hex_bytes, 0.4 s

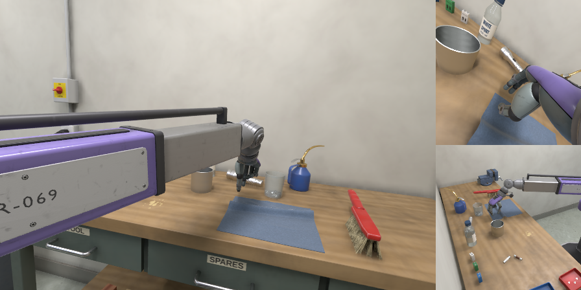R 94 255 735, -5 100 7, 26 -5 96, 32, tips 15 24 122, 24 71 123, 6 71 123, -9 31 78, -19 32 70. Camera 310, 1 16 99, 100 -7 0

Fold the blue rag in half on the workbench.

8037F19537E880A81BA89800800800800800800800800800800800800800800800
